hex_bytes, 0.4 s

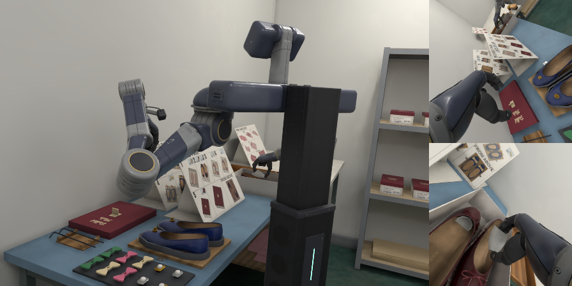R 279 466 1910, -17 94 29, -92 -25 29, 44, tips 15 14 125, 24 74 125, 7 70 125, -10 41 60, -21 40 55. L -224 241 1185, -23 97 12, -43 1 -90, 58, tips 15 -10 124, 24 -83 126, 7 -83 125, -10 -40 66, -21 -39 60. Base. Camera 553, 1 16 99, 100 -6 0

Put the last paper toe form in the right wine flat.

87A76AA0B800800800B2F800800800800800800800800800800800800800800800800800800800800800649800800800800800800800800800800800800800800800800800800
